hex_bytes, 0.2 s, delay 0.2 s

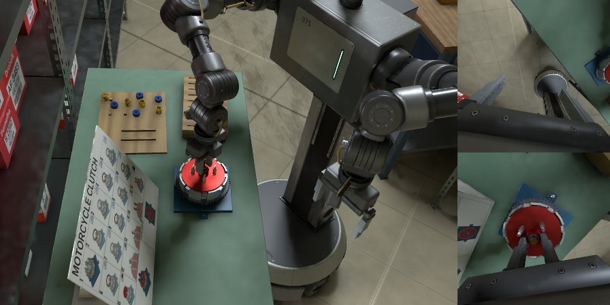R 28 1041 878, 0 100 0, 65 0 76, 28. L 323 858 609, 0 100 0, -62 0 78, 110. Camera 1151, 7 74 67, 100 -9 0

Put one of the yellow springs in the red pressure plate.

8BC84F733800800800BDA800800800800800800000
